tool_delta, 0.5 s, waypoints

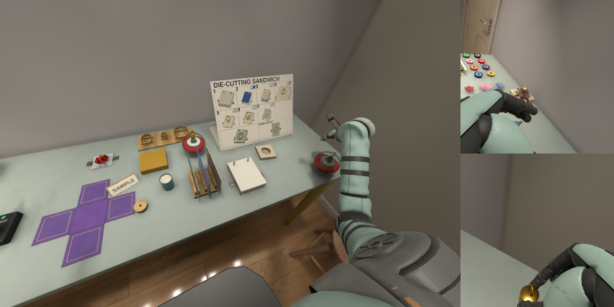R 453 422 513, -23 85 46, 89 -1 46, 8, tips 13 26 104, 13 54 105, 6 38 52. L -383 77 65, 12 44 89, 98 -20 -3, 81, tips 13 10 103, 18 -89 104, 3 -89 105. Base. Head -24 38. Camera 528, 5 73 68, 100 -7 0

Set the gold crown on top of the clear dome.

R445460436507498489492t501507498i502492498m500500500 L500500499500500500500 B500500500
